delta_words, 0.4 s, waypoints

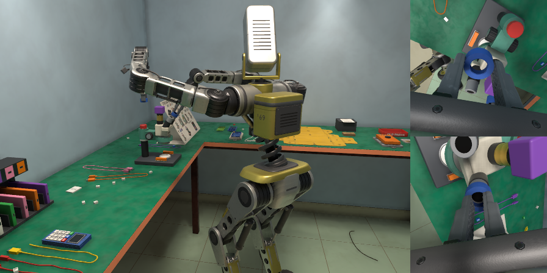R -149 276 1532, -51 85 9, -84 -52 17, 13. L -296 197 1456, 0 100 0, -4 0 100, 35. Base. Camera 540, 0 26 97, 100 1 0

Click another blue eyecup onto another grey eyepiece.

R right 4 up 6 near 2 tipaway 0 open 35 L left 2 down 1 away 1 tipaway 0 close 34 B500500500
